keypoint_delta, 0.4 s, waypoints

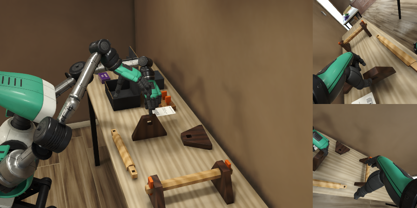R -89 650 1172, 0 100 0, 100 0 9, 96, tips 15 -12 123, 21 106 124, 4 106 125, -13 107 122, -28 104 102. L -34 869 1416, -1 100 0, -29 0 96, 31, tips 15 -15 124, 15 -78 125, 6 -44 75, -10 -40 66, -22 -39 59. Base. Camera 1022, 0 51 86, 100 0 0

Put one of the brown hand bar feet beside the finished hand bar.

R500500500500500500500500500 L500535503501500506503501497t500500501i500499501m500500500r500500500l500500500
